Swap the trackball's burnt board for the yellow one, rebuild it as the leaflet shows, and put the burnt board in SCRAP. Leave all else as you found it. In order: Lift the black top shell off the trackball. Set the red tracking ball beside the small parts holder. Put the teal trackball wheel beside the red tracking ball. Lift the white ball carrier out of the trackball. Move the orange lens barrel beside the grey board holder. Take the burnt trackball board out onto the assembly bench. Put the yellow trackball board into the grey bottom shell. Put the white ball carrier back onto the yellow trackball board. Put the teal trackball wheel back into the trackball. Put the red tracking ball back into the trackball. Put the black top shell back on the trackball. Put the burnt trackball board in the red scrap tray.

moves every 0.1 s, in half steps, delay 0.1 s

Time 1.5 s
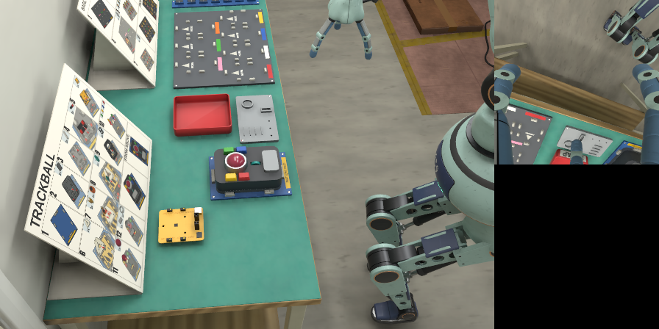C551 R564707524500600501496501400142t500418647i571541647m429541647e613594473

hold
B505501500
B517505500
B532509500
B544512499
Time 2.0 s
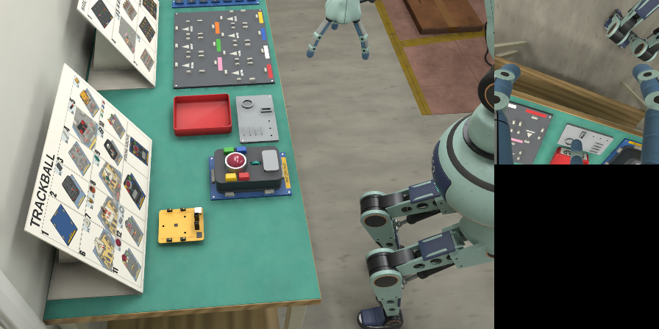C551 R560707523499600501496500400142t500418647i571541647m429541647e610594472

B550513499
B549513499
B541511500
B528508500
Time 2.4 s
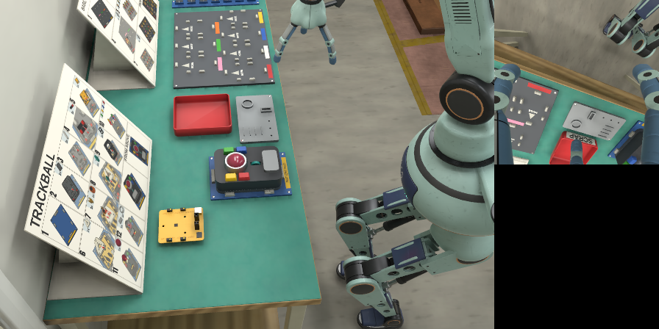C551 R538707518500600501495501400142t500418647i571541647m429541647e589594468

B512504500
hold
hold
hold
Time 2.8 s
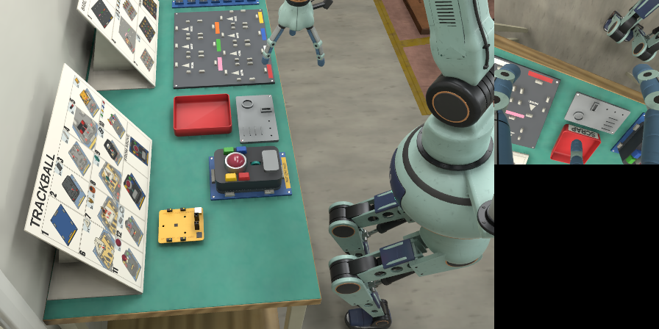C551 R533707517500600501495501400142t500418647i571541647m429541647e581594466

hold
hold
hold
R498500490500512500500t500504500i496498500m504498500
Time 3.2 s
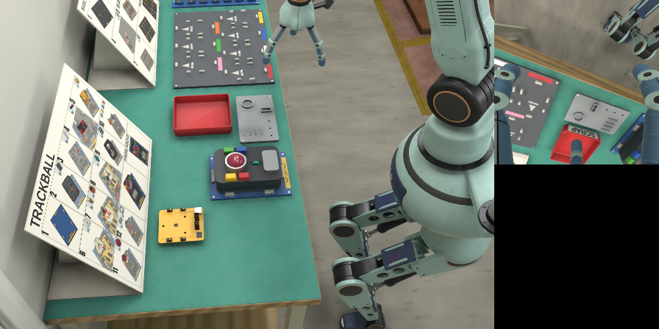C551 R533707517500600501495501400142t500418647i571541647m429541647e582594466

R492500477500528500500t500505500
R486498463500548500500i496498500m504498500
R480498450500566500500t500503501i496498501m504498501
R478498440500580500500t500511503i485491504m515491504
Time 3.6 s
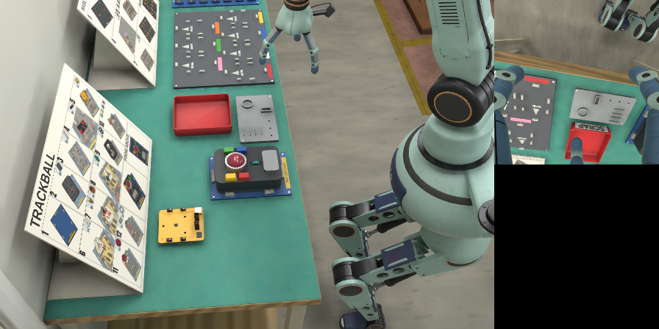C551 R531707511500600501468501405137t500423647i566538647m434538647e582593464

R477500434499588498500t500502501i496497501m504497501
R476500432499590498500t500508501i488493502m512493502
R474502431500592500500t500495498i508505497m492505497
R474504431498594501500
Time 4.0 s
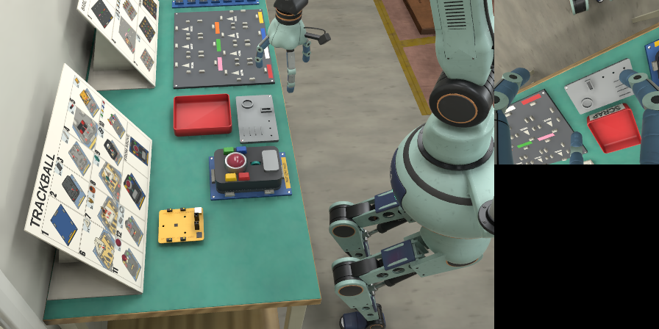C551 R525707494500600501412501452117t500430649i556533649m444533649e583592458

R475504433498592501500t500494498
R476504432498594501500
R476506430500594500500
R474508431500592500500
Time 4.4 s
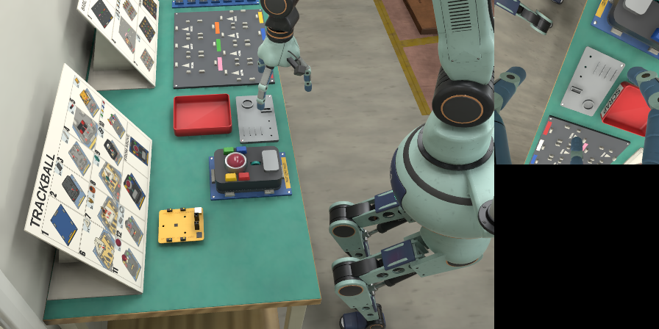C551 R520708481500600500401500512135t500425647i565538647m435538647e583592456

R474510431500592500500
R475510433498592501500
R475510433499592503500
R476512430501594502500
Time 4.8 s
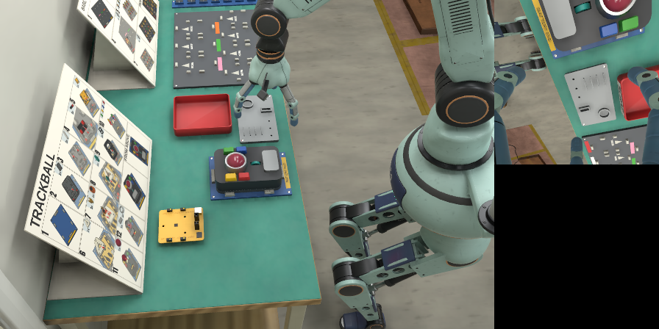C551 R514710466500600500431500572136t500424647i566538647m434538647e580593453

R476514430500592500500
R475514433500592500500
R475514434500590500500
R478514440499580503500
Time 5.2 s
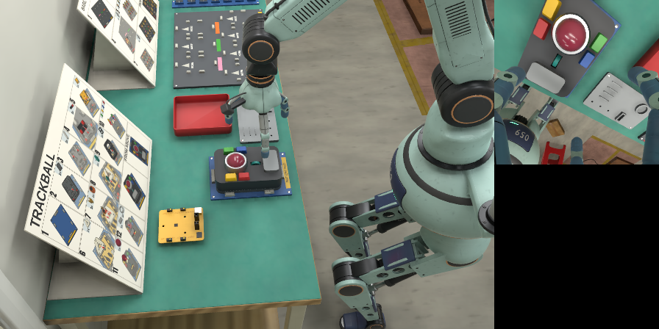C551 R509713451501600501494499600136t500424647i566538647m434538647e576594450

R482514449498568501500
R486508463498550501500
R491506475500534500500
R497504488500516500500
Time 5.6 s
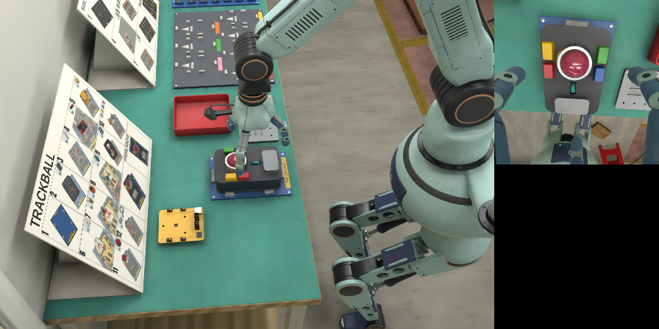C551 R505716440500600500541500591136t500424647i566538647m434538647e571597447

hold
hold
hold
R504516500
R509538500
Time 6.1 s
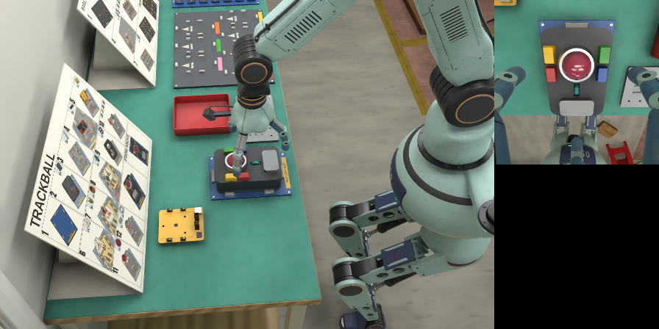C551 R505716440500600500543500590136t500424647i566538647m434538647e571597446

R512558501
R509570500
R504562500
R500542500
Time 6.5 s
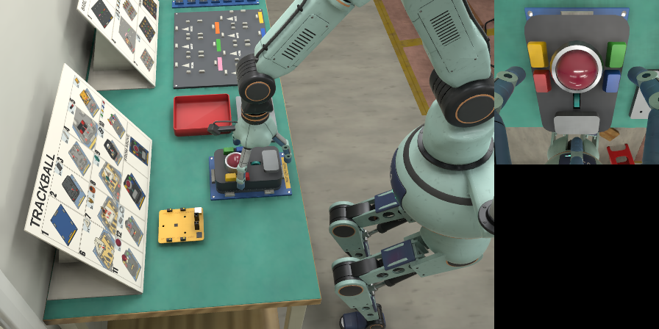C551 R507731440501600500542500591136t500424647i566538647m434538647e563602446

R500518500
hold
R502500499
Rt500507500i495497500m505497500
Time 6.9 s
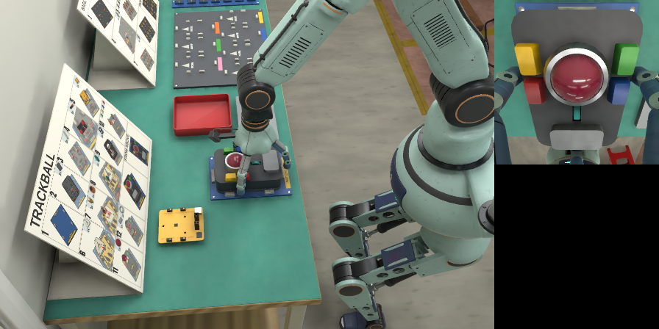C551 R507733440500600500542500591136t500424647i566538647m434538647e561603446

R500500500t500513500i490494500m510494500
Ri490494500m510494500
Rt500508500i491495500m509494500
Rt500499501i494496501m505497501
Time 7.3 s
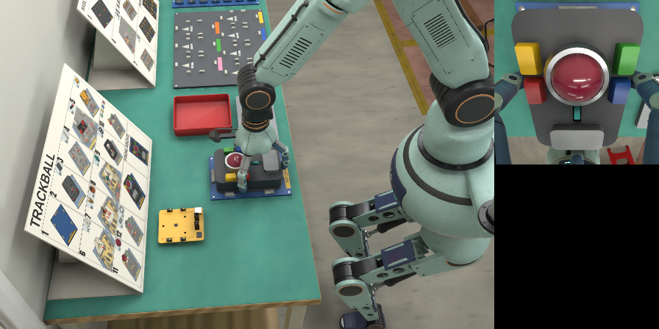C551 R507733440500600500542500591118t500434646i558534646m443533646e561603446

Rt500512503i479487502m520488502
Rt500524501i464479498m534480498
Rt500529500i461477496m538479496
Rm537480496
hold
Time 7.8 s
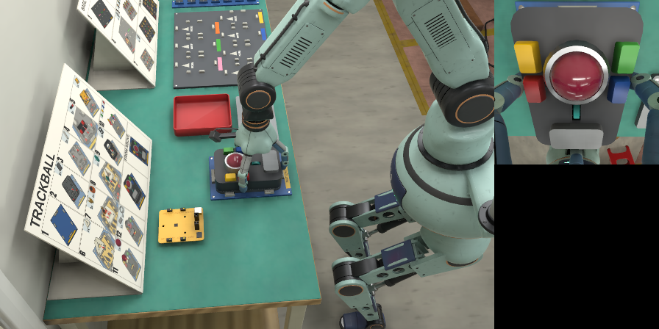C551 R507733440500600500542500591114t500435648i556533647m445532647e561603446

Ri463476496
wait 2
R496500500501506502500
R491502500501512502500
R487502499501512502500
R484500498501510502500t500526500i462476496m535476496
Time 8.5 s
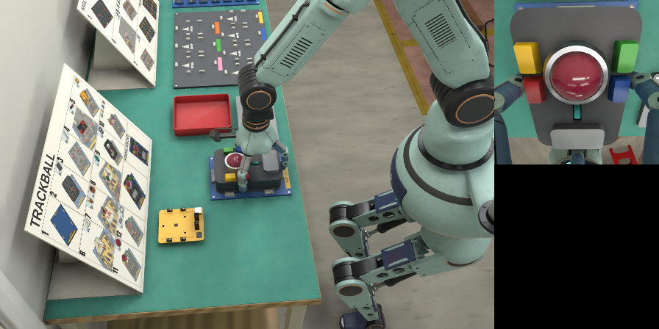C551 R507733440500600500545500589114t500435648i557533647m446534647e561603446

R485500500502510504500
R485498500500508504500i460478496m536476496
R485496500500508504500
R486494502501510506500
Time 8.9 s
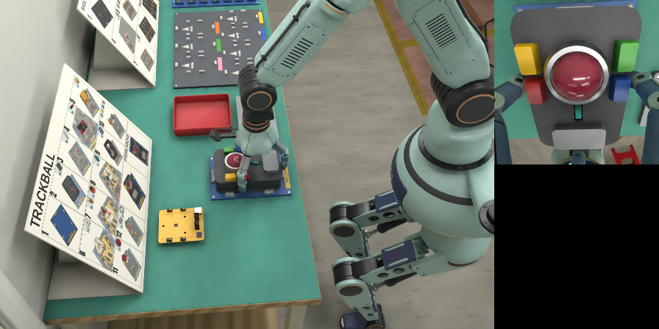C551 R507733439500600500546500589114t500436648i558533647m446535647e561603446

hold
R486492502501508506500
R486490502
R486490502500510509500
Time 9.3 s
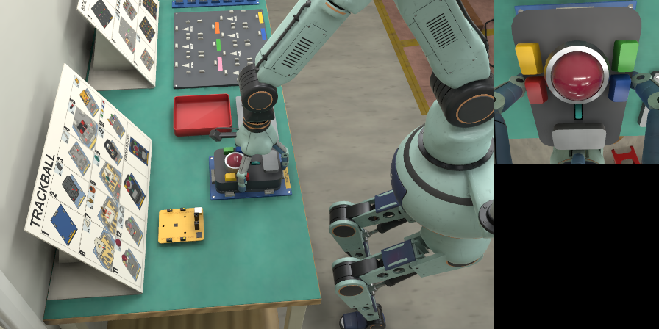C551 R507733439499600500546501589114t500436648i557534647m446535647e562603446

hold
R487494501501508506500
Ri463475496m539477496
hold
